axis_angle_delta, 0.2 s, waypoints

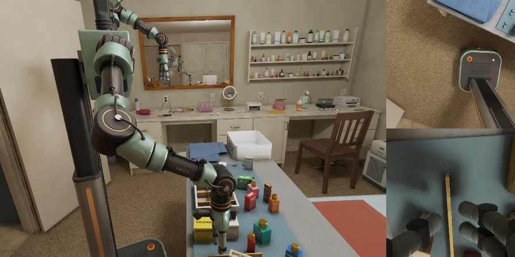R 289 -565 82, 0 0 -100, 35 94 0, 16, tips 0 -17 146, 12 16 147, -12 16 147. L 374 321 542, 0 0 -100, 0 -100 0, 126, tips 0 75 145, 12 -74 147, -12 -74 147. Base. Camera 34 -1016 633, 35 89 -30, 93 -37 -3

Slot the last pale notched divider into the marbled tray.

right position: -0.2 -0.3 -1.6; rotation: -0.99 0.09 0.09 0.2; thumb: 0.0 0.0 0.1; index: 0.0 0.0 0.0; middle: 0.0 0.0 0.0
left position: 0.0 0.0 0.0; rotation: 0.63 -0.78 -0.01 0.1
base: 0.0 0.0 0.0
